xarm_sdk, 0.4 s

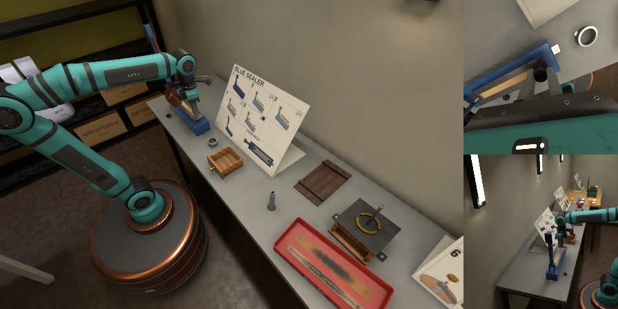R 443 -121 115, 0 0 -100, -54 -84 0, 24. Base. Camera -87 -796 710, 50 46 -74, 60 -80 -9
arm.set_servo_cartesian([443.5, -120.6, 115.5, 180.0, 0.0, -32.6])
arm.set_gripper_position(187)
base.move(0.0, 0.0, 0.0)

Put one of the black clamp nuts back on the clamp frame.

arm.set_servo_cartesian([443.1, -120.5, 99.5, 179.9, 0.1, -34.7])
arm.set_gripper_position(0)
base.move(-0.2, 0.0, 0.0)
